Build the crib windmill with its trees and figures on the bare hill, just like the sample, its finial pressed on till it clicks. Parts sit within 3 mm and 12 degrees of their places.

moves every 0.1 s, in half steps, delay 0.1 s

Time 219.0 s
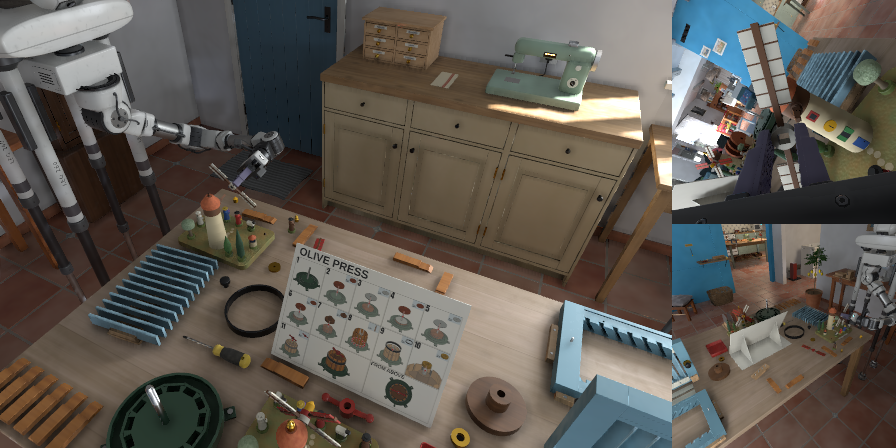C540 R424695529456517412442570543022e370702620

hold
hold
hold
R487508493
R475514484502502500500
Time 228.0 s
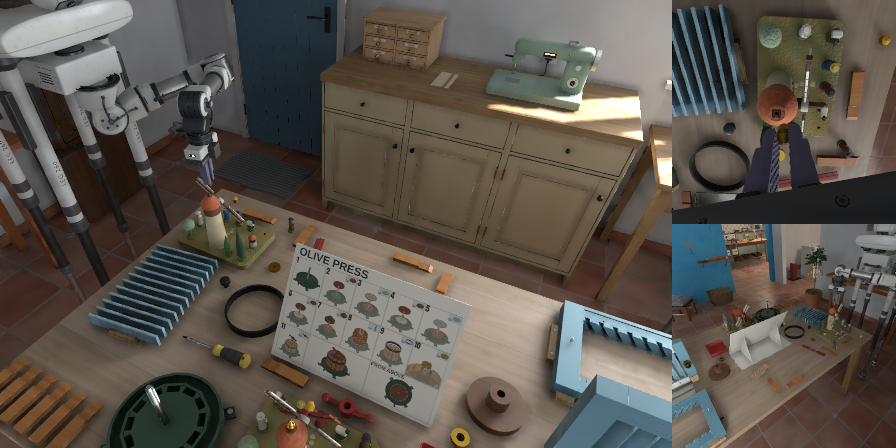C540 R411676510500600501521499598011e407629599

R500500498498500500500
hold
hold
R504522500
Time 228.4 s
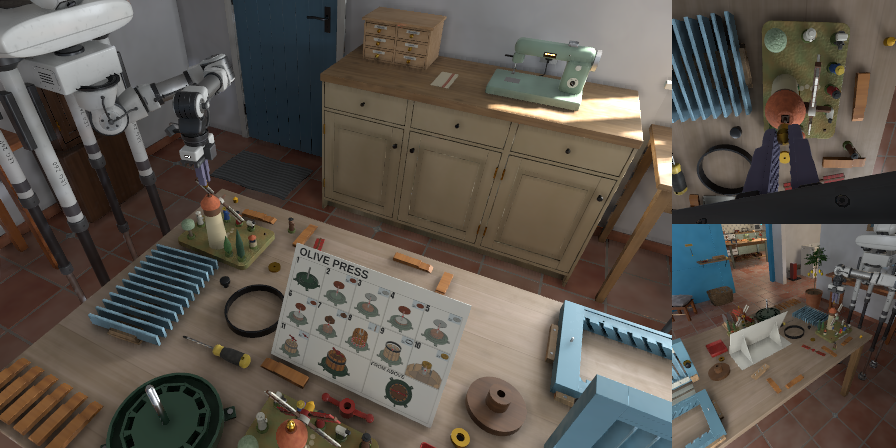C540 R410676510500600500521500598011e407629599

R506540499500500502500
R504540500
R502526500
R500514500
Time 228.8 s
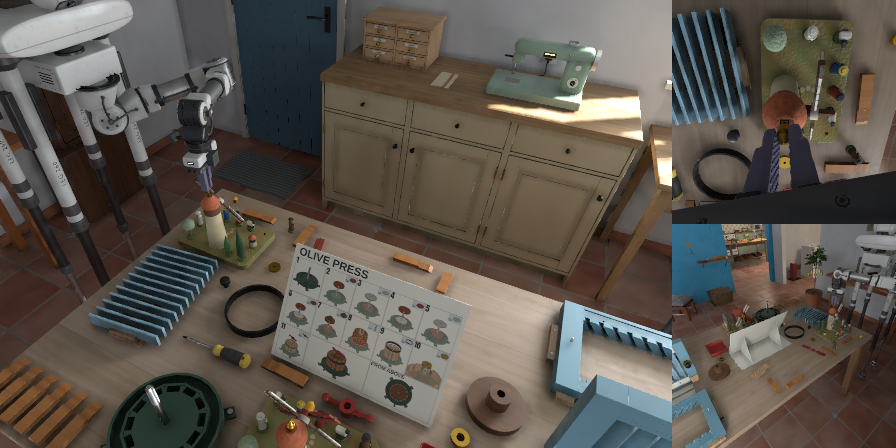C540 R411683509499600500521500598011e408633599

hold
hold
hold
R500508500
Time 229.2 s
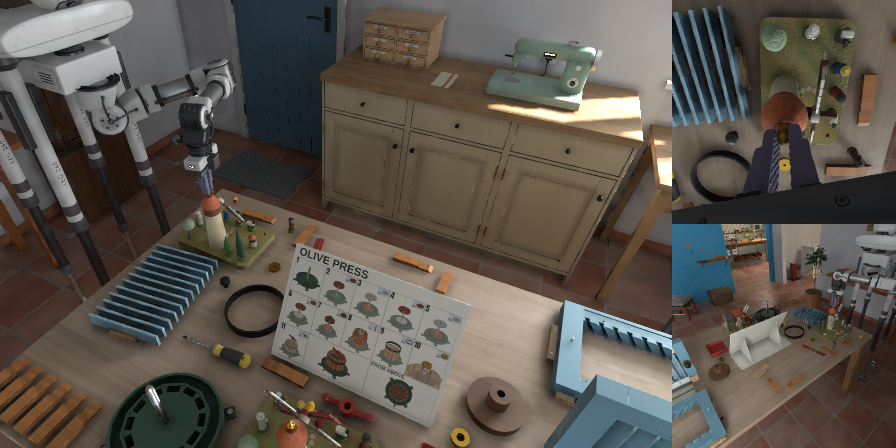C540 R411684510499600500521500598011e408633600

R500518500
R500522500
R500530500
hold
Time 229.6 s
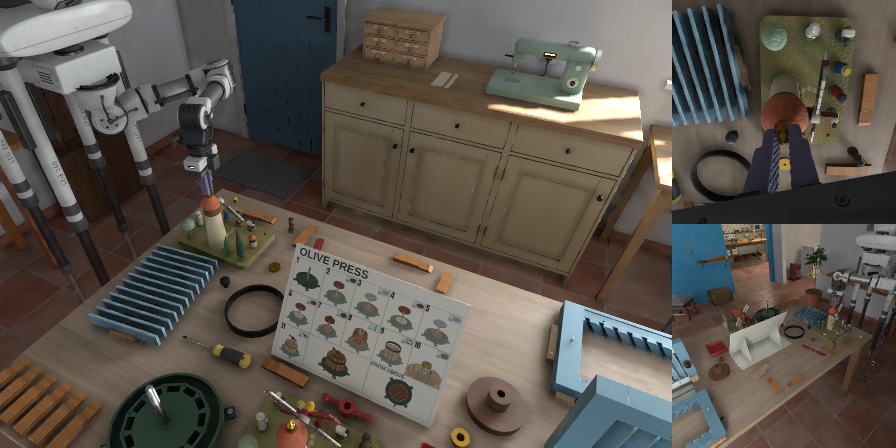C540 R411685510500600499521501598011e408634600

hold
R500514498
R500500498
R500498498
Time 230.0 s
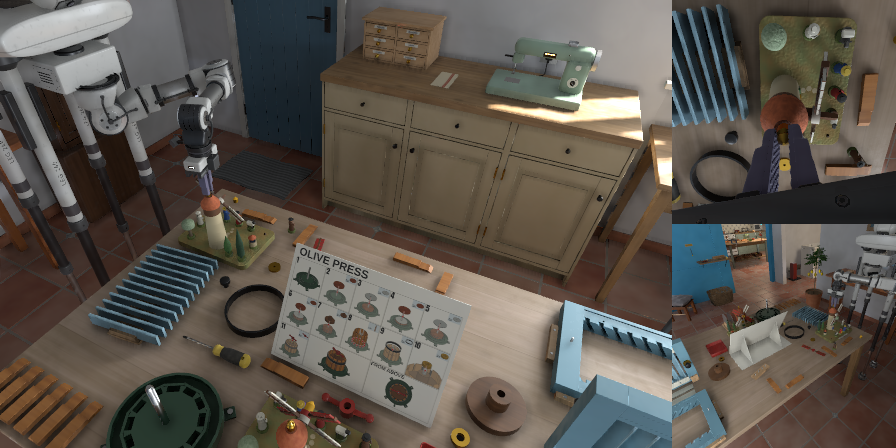C540 R411685510499600500521500598011e408633600

hold
hold
R500498498500500500510
R500498498500500500508
hold
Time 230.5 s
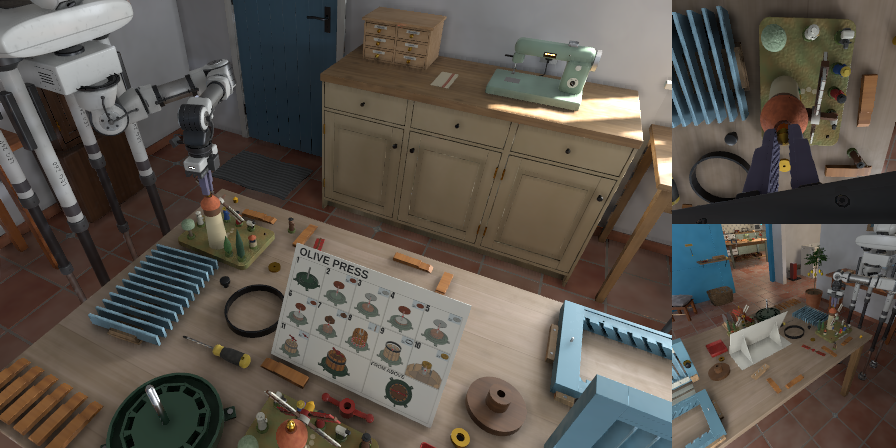C540 R411685510499600500521500598011e408633599

hold
R500498500
hold
hold
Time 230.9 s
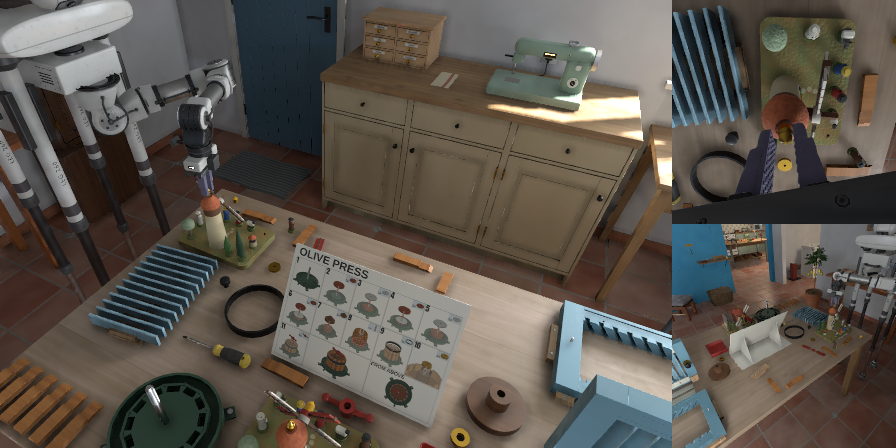C540 R411684509499600500521500598019e408633599

hold
R500482500
R504464504500498500520
R521466510500490500500
R544480518500478500500
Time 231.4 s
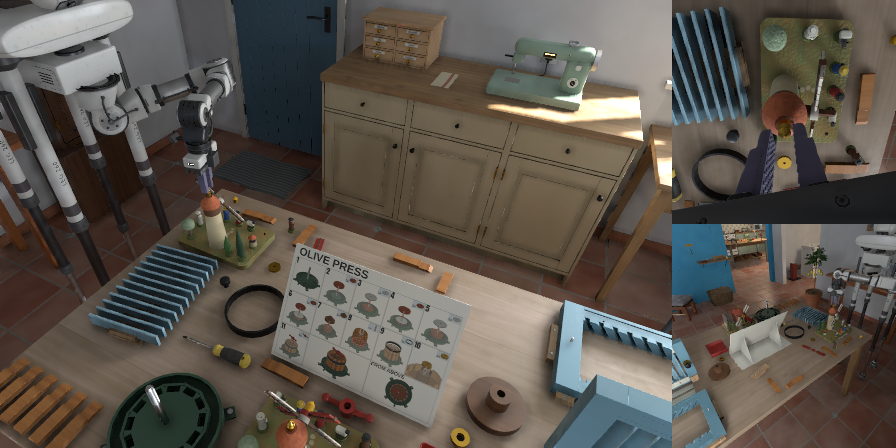C540 R411680510499600500520500598019e407631600

R575492528500462500500
R597498536500450500500
R612504542500442500500
R618510544500438500500
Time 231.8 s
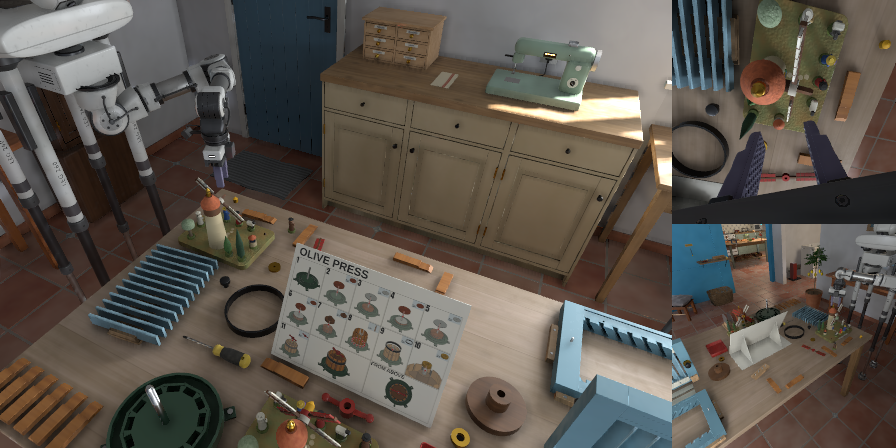C540 R427678516499600500492500600039e405630603

R618524544500438498500
R616540542502440498500
R606560539502446500500
R595578534500452500500
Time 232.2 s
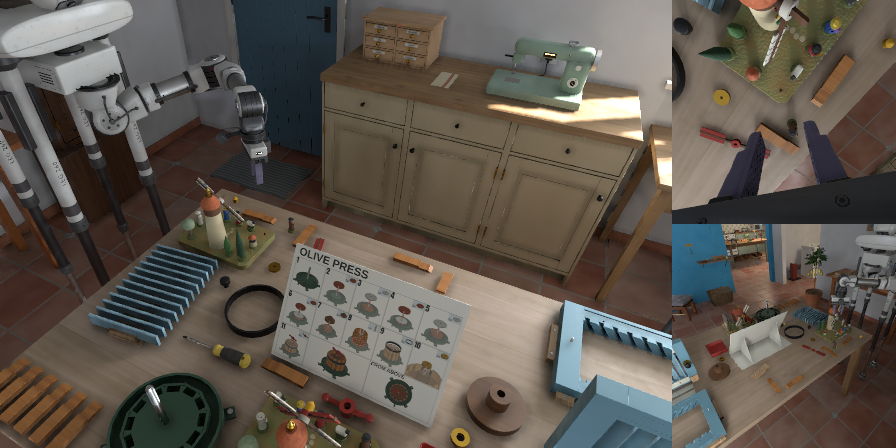C540 R451684525499600500451500587039e407633602

R577598527500460498500
R560612521500468498500
R539620513500480498500
R525618506500488498500
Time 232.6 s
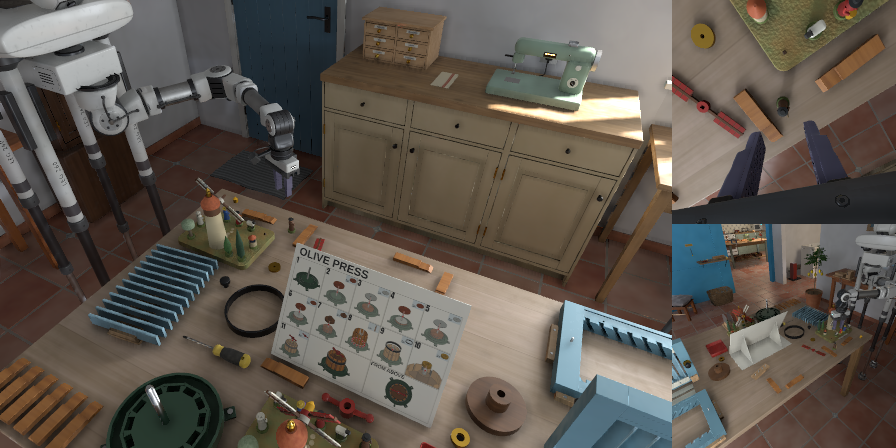C540 R466704531499600500430500571039e409644600

R512598503
R504570500
R500538500
R498514498500500500500
